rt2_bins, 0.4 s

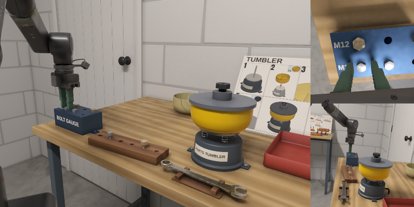R 645 -176 82, 0 0 -100, -86 -51 0, 31. Base. Camera -278 -151 318, 89 -37 -25, -38 -93 1

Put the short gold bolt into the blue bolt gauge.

0 84 103 150 128 128 118 183 128 128 128
